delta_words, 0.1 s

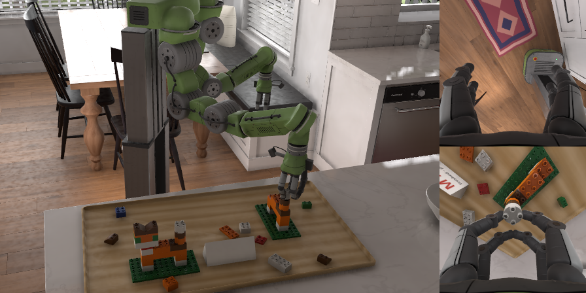R 250 830 1306, 0 100 0, 53 0 85, 24, tips 19 -19 146, 18 21 146, -18 5 140, -18 -5 140. L 231 909 2174, 0 100 0, -20 0 -98, 126, tips 18 74 147, 18 -74 147, -18 -74 147, -18 74 147. Base. Camera 982, 1 46 89, 100 -3 0

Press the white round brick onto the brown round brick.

R down 5 tipaway 0 close 15t500535479i500451467m500470479r500530479 L right 0
